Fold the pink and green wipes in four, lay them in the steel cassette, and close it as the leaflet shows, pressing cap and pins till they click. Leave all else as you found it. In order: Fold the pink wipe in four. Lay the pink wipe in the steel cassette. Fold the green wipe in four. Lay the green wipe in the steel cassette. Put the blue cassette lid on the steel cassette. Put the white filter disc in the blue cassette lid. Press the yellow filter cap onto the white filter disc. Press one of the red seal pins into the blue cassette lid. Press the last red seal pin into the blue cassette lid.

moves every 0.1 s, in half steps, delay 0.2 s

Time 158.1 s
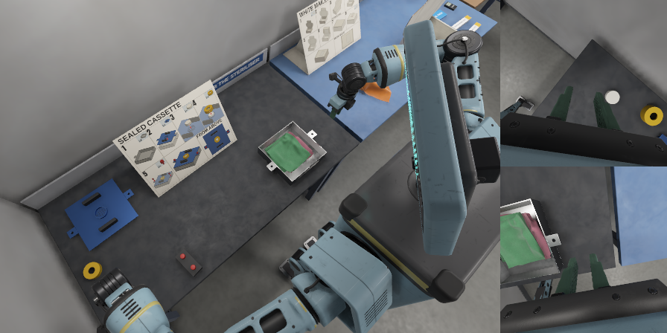C565 R593735424500600500576500565022e666654426 L411744241489595472407500536037e481671220

hold
hold
hold
B500501498
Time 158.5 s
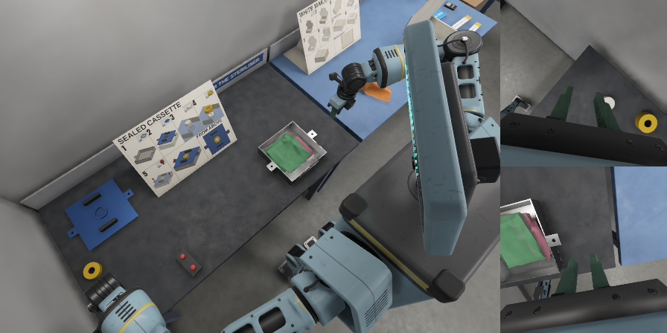C565 R594735425500600500576500565022e666654426 L409744239489595471406500534037e481672221

B498505491
B496511481
B495518470
B494523461
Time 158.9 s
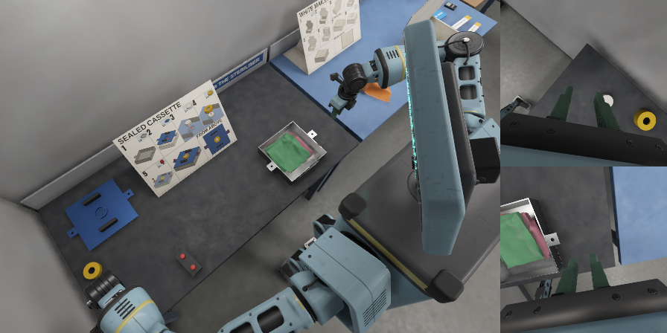C565 R595736424500600500577500564022e667654424 L408744242489595471407500536037e480672222

B492528453
B491531446
B491534441
B491536439
